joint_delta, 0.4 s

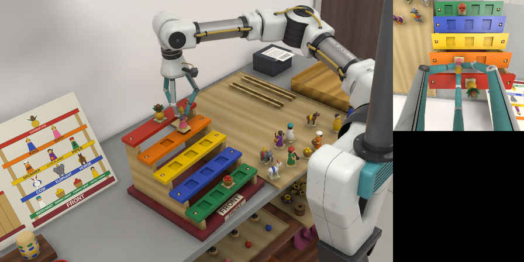R joints 104 23 -91 86 102 -96 0, 629 -66 260, -1 -2 -100, 46 89 -2, 11, tips 0 -12 199, 11 6 198, -10 6 199. Torso joints 455. Base. Camera -304 687 1028, 62 -54 -57, -70 -71 -9

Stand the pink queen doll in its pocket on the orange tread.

R500488495489498491504489t500506498i494494498m504496499 B500500500
